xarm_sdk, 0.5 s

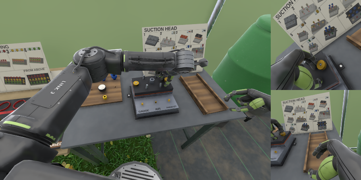R 445 -350 105, -4 71 -70, 100 8 2, 37, tips 15 21 124, 23 73 125, 7 73 125, -10 40 66, -21 39 59. L 538 -62 102, 1 1 -100, -94 -34 -1, 33, tips 13 -25 124, 24 -75 126, 6 -70 125, -10 -41 66, -21 -39 60. Base. Head 10 49. Camera 100 13 514, 65 12 -75, 18 -98 0
right.set_servo_cartesian([445.5, -349.7, 104.9, 178.3, -45.7, 95.9])
right.set_gripper_position(326)
right.move_thumb(14.9, 20.8, 124.4)
right.move_index(23.3, 72.7, 125.2)
right.move_middle(6.6, 72.6, 125.3)
right.move_ring(-9.8, 40.2, 65.9)
right.move_little(-21.0, 39.1, 59.1)
left.set_servo_cartesian([538.4, -62.4, 102.5, -179.5, 0.3, -70.1])
left.set_gripper_position(291)
left.move_thumb(12.8, -24.6, 123.9)
left.move_index(23.7, -75.1, 125.6)
left.move_middle(6.4, -70.0, 125.0)
left.move_ring(-9.6, -40.7, 66.1)
left.move_little(-21.3, -38.7, 59.9)
base.move(0.0, 0.0, 0.0)
head.move(10.3, 48.9)

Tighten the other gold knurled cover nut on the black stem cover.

right.set_servo_cartesian([444.7, -352.1, 104.2, 178.3, -45.8, 95.9])
right.set_gripper_position(328)
right.move_thumb(15.0, 20.9, 124.4)
right.move_ring(-9.8, 40.1, 65.9)
right.move_little(-21.5, 39.2, 58.6)
left.set_servo_cartesian([571.0, -92.6, 102.1, -179.9, 0.5, -70.4])
left.set_gripper_position(277)
left.move_thumb(14.5, -23.5, 124.0)
left.move_index(24.1, -67.6, 124.8)
left.move_middle(6.4, -70.1, 125.0)
left.move_ring(-9.7, -40.7, 65.3)
left.move_little(-21.1, -38.7, 60.0)
base.move(0.1, -0.1, -0.1)
